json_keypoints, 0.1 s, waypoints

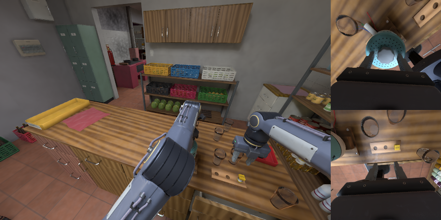R 400 -288 205, 0 0 -100, -18 -98 0, 46. L 503 -52 175, -1 0 -100, -87 -49 1, 66. Base. Camera 61 10 666, 83 11 -54, 13 -99 0
{"right": {"points": [400.3, -288.7, 325.3, 406.1, -255.8, 205.3, 394.2, -321.1, 205.2]}, "left": {"points": [503.9, -51.8, 295.2, 465.6, -73.5, 175.5, 540.8, -31.3, 174.9]}, "base": [0.0, 0.0, 0.000]}

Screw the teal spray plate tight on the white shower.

{"right": {"points": [400.8, -288.8, 325.6, 406.4, -256.5, 205.5, 394.6, -321.9, 205.8]}, "left": {"points": [504.0, -52.0, 295.4, 472.5, -82.8, 175.7, 534.8, -23.2, 175.0]}, "base": [0.0, 0.1, 0.000]}
